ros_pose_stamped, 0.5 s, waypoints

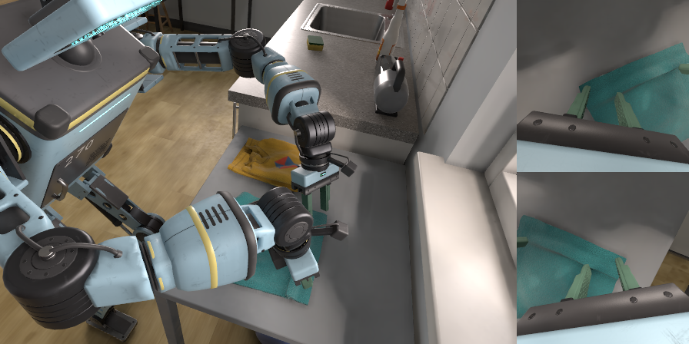R 684 -124 856, 26 20 -94, 58 -82 -1, 45. L 683 55 854, 26 -21 -94, -58 -81 2, 45. Base. Camera 662 -496 1437, -18 72 -67, 95 31 8
right_pose: {position: {x: 0.6836, y: -0.1240, z: 0.8562}, orientation: {x: -0.940, y: -0.298, z: -0.157, w: 0.057}}
right_gripper: {position: 0.0449}
left_pose: {position: {x: 0.6831, y: 0.0545, z: 0.8541}, orientation: {x: 0.939, y: -0.300, z: 0.157, w: 0.061}}
left_gripper: {position: 0.0451}
base: {forward: 0.0000, left: 0.0000, turn_left: 0.000}

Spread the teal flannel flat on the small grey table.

right_pose: {position: {x: 0.6792, y: -0.1241, z: 0.8491}, orientation: {x: -0.831, y: -0.517, z: -0.175, w: 0.110}}
right_gripper: {position: 0.0409}
left_pose: {position: {x: 0.6774, y: 0.0531, z: 0.8455}, orientation: {x: 0.828, y: -0.521, z: 0.174, w: 0.113}}
left_gripper: {position: 0.0421}
base: {forward: 0.0001, left: 0.0002, turn_left: 0.000}
